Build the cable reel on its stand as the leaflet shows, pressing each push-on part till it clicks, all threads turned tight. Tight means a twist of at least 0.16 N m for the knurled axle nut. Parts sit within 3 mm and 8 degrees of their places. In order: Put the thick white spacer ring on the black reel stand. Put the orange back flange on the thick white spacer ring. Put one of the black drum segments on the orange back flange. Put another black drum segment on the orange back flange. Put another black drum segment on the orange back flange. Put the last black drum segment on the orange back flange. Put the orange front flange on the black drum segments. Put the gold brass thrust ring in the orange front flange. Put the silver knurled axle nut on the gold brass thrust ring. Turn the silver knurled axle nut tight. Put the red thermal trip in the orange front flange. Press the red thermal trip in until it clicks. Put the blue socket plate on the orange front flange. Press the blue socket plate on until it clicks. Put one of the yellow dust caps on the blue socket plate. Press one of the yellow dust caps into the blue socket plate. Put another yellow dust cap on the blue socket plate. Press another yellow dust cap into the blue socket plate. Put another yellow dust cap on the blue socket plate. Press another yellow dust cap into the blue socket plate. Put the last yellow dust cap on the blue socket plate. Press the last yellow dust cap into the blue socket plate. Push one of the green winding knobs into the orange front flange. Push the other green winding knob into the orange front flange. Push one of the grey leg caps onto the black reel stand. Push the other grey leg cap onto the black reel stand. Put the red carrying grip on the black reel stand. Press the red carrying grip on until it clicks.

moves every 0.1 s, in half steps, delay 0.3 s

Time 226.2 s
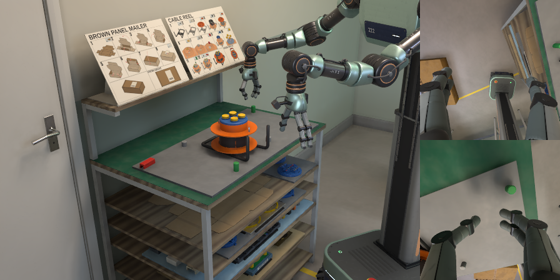C523 R545678810500600500584500555034t500474645i512525647m488525646e623603811 L562641592500600500463500593126t500575645i512426647m488426647e635597620

hold
hold
hold
hold
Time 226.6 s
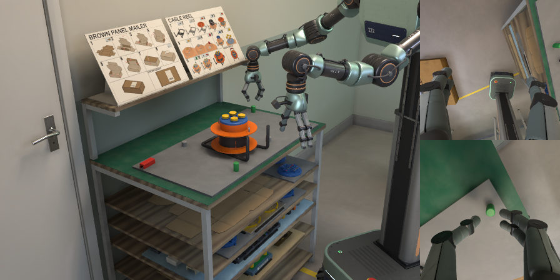C523 R549686825500600499593500536034t500474645i512525647m488525646e624601814 L562641592500600500463500593126t500575645i512426647m488426647e635597620

hold
hold
hold
R502496498
R502496496
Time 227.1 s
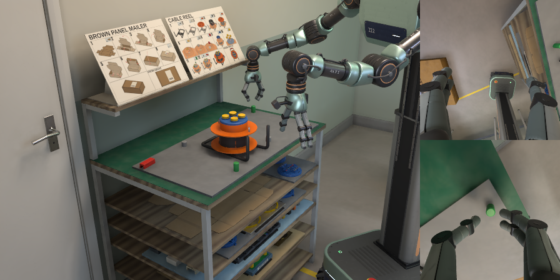C523 R549686824500600500593500536034t500474645i512525647m488525646e624601814 L562641592500600500463500593126t500575645i512426647m488426647e635597620

hold
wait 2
R504524498
R504550496
R502554492
